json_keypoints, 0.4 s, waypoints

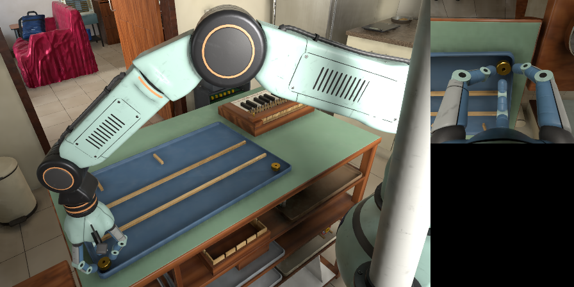R 353 525 852, 0 0 -100, 50 87 0, 29, tips 0 -21 145, 24 15 148, -15 9 145. Base. Camera -159 542 1415, 70 -46 -55, -57 -82 -5
{"arm": {"points": [352.3, 524.5, 972.4, 340.5, 503.6, 852.3, 364.7, 545.9, 852.5], "thumb": [0.0, -20.9, 145.2], "index": [24.0, 15.3, 147.6], "middle": [-15.1, 9.0, 144.8]}, "base": [0.0, 0.0, 0.000]}

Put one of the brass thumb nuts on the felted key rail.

{"arm": {"points": [357.8, 509.3, 971.1, 348.7, 492.9, 851.2, 367.3, 525.4, 851.1], "thumb": [0.0, -23.3, 146.4], "index": [18.6, 10.4, 145.7], "middle": [-19.6, 11.3, 146.2]}, "base": [0.0, -0.2, 0.000]}
